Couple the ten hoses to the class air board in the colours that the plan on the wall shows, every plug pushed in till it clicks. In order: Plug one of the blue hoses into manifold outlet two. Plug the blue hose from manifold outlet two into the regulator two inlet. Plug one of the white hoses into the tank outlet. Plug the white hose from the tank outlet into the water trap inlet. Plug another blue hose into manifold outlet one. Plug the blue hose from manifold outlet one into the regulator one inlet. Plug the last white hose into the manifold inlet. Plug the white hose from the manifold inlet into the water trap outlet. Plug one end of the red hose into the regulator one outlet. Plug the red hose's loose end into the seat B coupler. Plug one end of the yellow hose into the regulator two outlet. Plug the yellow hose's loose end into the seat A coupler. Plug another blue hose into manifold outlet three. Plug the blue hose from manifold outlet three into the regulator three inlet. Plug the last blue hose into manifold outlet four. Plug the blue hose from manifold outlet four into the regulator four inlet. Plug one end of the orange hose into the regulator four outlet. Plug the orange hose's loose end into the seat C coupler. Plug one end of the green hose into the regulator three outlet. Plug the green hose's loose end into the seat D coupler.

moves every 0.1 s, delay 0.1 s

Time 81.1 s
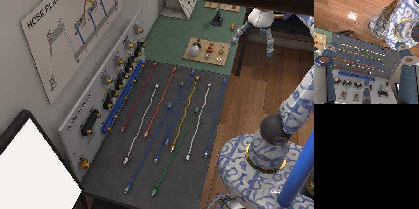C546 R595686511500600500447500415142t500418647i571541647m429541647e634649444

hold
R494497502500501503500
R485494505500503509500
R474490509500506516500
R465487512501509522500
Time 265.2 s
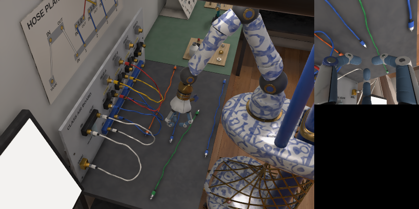C546 R520784486481596479522483404027t500478633i519511633m482511632e576658518

R492540503
R489532504
R488524504
R492514503
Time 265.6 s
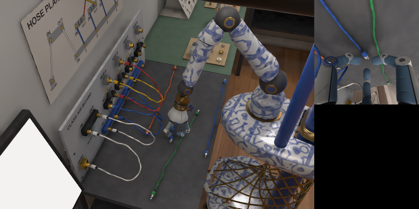C546 R516798488481596478525483405027t500478633i519511633m482511632e564668519

R496505502500500501500
hold
hold
hold
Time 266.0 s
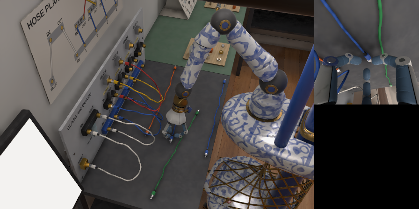C546 R515800488480596478525483405027t500478633i519511633m482511632e563669520

R500501500500501500500
R500504500500502500500
R500506500500502500500
R499506499500502500500
R499505500500503500500
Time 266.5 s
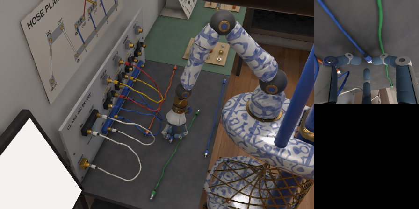C546 R515801488480596479523483404027t500478633i519511633m482511632e562670519

R500505500
R500505500
R500505500
R500504500
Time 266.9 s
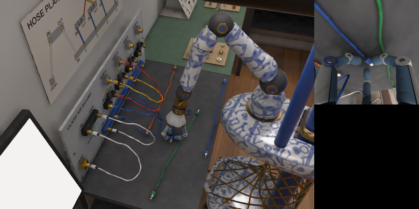C546 R514804488479596479521483404027t500478633i519511633m482511632e560672518

R500504500
R500504500
R500505500
R500505500
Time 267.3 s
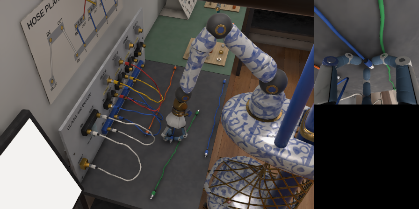C546 R514805488479596479521483404027t500478632i519511633m482511632e559673518

R500499500
hold
hold
hold
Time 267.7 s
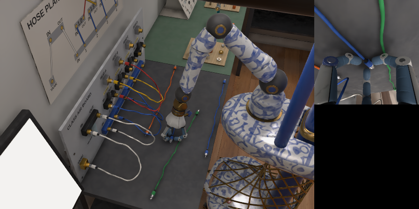C546 R514805488479596479521483404027t500478633i519511633m482511632e559673518

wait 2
R501501500500502500500t500504500i496498500m503498500
R502501500500504500500i495497500m504497500
R502502500t500504500
Rt500504500i495497499m504497500
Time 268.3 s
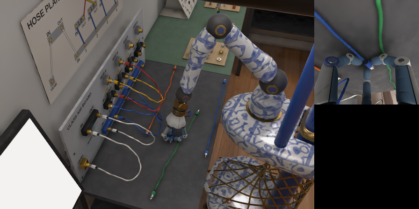C546 R515805488479596480517483403020t500482632i516509633m484509632e559672517

R500502499i495497499m504498500
Rt500503500i499499499m504498500
Rt500505497i491494494m508496494
Rt500511493i483490487m517491487
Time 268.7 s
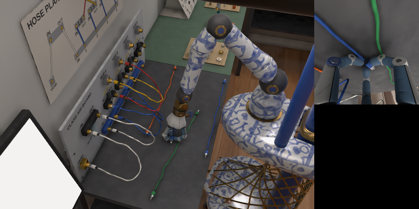C546 R515806488479596480517483403015t500485632i514508633m487507633e559672517

Rt500515488i477486480m522488479
R499500500t500514490i477487481m521491482
R499498500m519496485
R500494500t500511493i482485485m517499489
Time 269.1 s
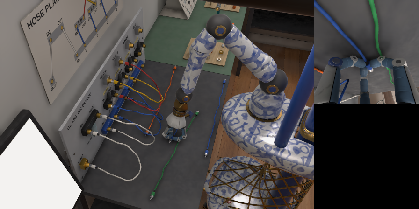C546 R515806488479596480517483403007t500489629i509511630m491497628e559672517

R501488500t500508496i487486490m513501493
R500484500
R500482500
R500482500
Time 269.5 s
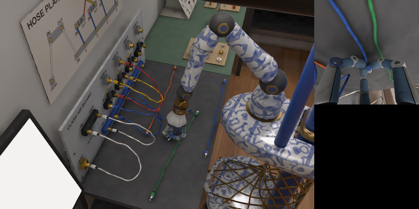C546 R515801488479596480517483403007t500490630i508512631m490497629e563668517

R500488500
hold
hold
hold
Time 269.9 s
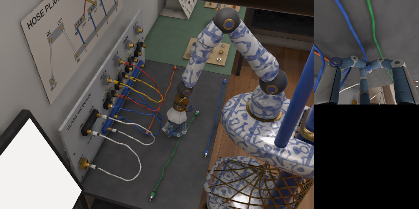C546 R515797488479596480517483403007t500490630i508512631m490497629e565666517

R505490498
R510479497
R515468496500501500500
R517460497500503499500t500508494i487485487m515500491
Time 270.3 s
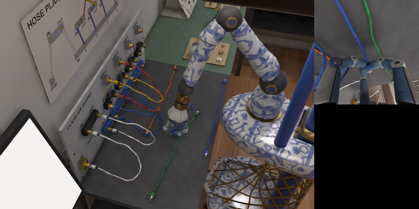C546 R518791487478596480517483403007t500490630i508512632m490497629e572661517

R520452499500509499500t500510493i485484485m517499489
R521445502500515498500t500511491i483483482m518498486
R518442508500518498500t500512490i482482481m519498485
R514445517500520498500
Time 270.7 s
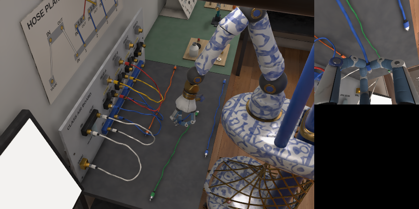C546 R526770487476596484502484401007t500490630i507512631m491497629e597648509

R505461534500520498500t500512491i483482482
R495480550500520497500
R486500559500521497500
R482512561500521498500
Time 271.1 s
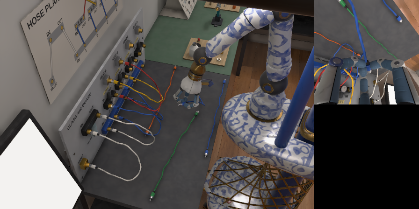C546 R528756500475596490477484404006t500490630i507512631m491497629e607645505

R482518560500521498500
R482519560500521498500e471511525
R481519560500521499500
R481519559501521499500
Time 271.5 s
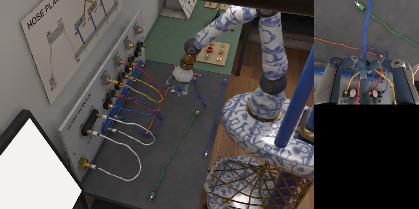C546 R520763528476597497446484418007t500490630i507512631m491497629e593650519

R479521558501521499500
R475523555501521499500
R468527549500521499500
R463531541500519499500
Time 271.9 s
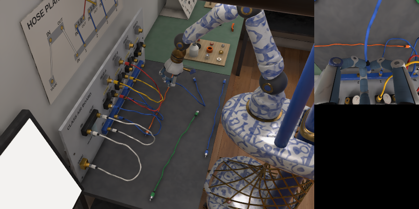C546 R511772552478598503423485437007t500490630i507512631m491497629e580660529

R459532530501514500500
R458531520501508500500
R461526514
R465521511501501501500
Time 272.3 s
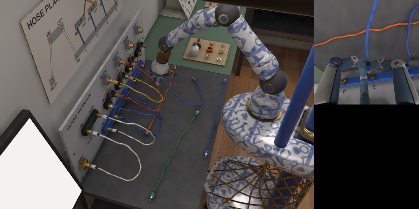C546 R494785563481598506414486452007t500490630i507512631m491497629e564676535

R471513509
R478508507i484481482
R487505504t500510493i486481484m518499488
R495502502t500509494i487482486m516500490
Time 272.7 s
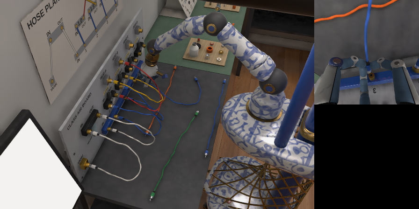C546 R483790567481598506414486452007t500490630i507512631m491497629e558684537

Rt500507495i490483488m514501492
hold
hold
R497500501
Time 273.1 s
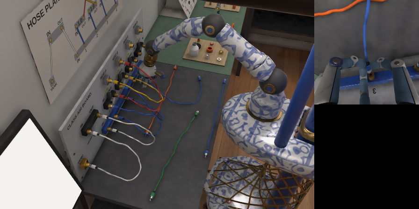C546 R483790567480598507414486452007t500490630i507512631m491496629e558684537

R494500501500499499500
R494500501
R495500501
R495500501
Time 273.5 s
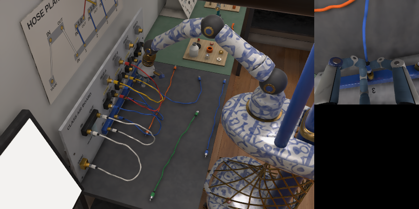C546 R481790568481598506414486451007t500490630i507512631m491496629e556686537

R494500502
R494500502
R493500502t500509494i488484487m515502491
R491500503t500511493i485483485m516501489
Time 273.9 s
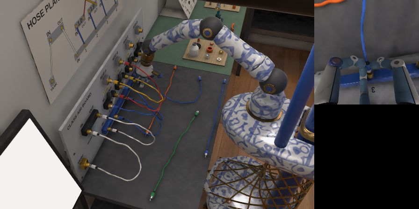C546 R479790568481598506414486451007t500489630i508511632m491496629e555688537

R490499503t500513491i483483482m518500486
R489499503i482483481m519500485
R489499502t500514490i481484481m519499485
hold
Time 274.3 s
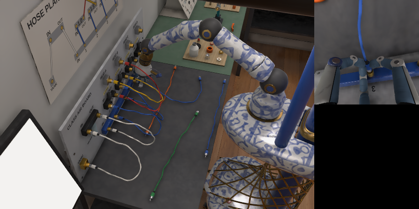C546 R477790569481598506414487451007t500488630i508510632m491495629e554690538

hold
R496499500
R500499499
R502500499
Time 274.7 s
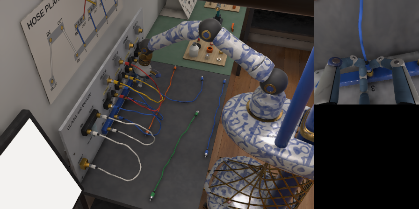C546 R477790569481598506414486451007t500488630i508510632m491495629e554690538

R503499499
R502499499
Rt500511493i485484486m517500489
hold
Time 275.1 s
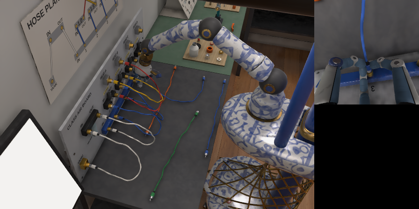C546 R477790569481598506414486451007t500490630i507512631m491496629e555689537

Rt500513491i483483483m519499486
Ri482483482m519497485
Rt500508494i487486487m513499490
Rt500497500i500494496m501506498
Rt500489503i510499500m491512502
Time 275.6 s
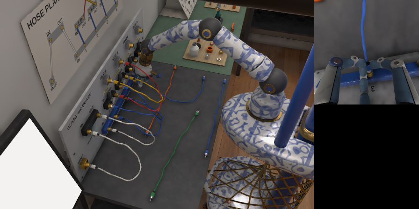C546 R477790569481598506414486451007t500490631i507512632m490496629e555689537

R502500499t500489503i512500501m489513503
R504499498t500492501i512500501m489514504
R506497497t500497500i508500501m493513503
R508493497i502499501m496512503
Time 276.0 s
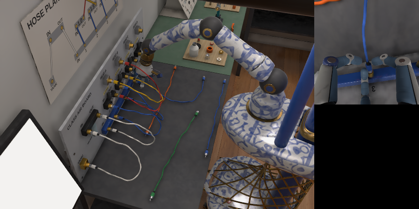C546 R479790568481598506414486451026t500479633i518512632m480506631e555688537

R510488496i499499500m498509502
R515488494m501507501
R521489494500501500500m503499500
R530488494500506500500m504495499
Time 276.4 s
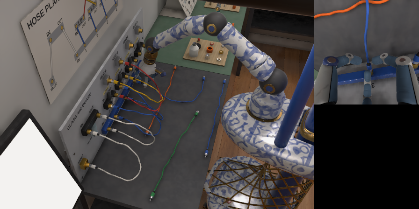C546 R484786566480598507414486451031t500479633i519511633m478517634e559682536

R538487494500513500500
R545488496501523500500m502496499
R549490501501531500500
R549493507501535500500
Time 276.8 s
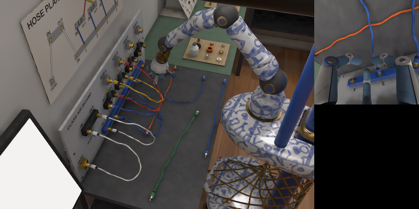C546 R503781565482597513403485479027t500479633i519511632m481511633e569667528

R548496513501536500500
R547499517502537500500
R547500519502537499500
R546501521502537499500
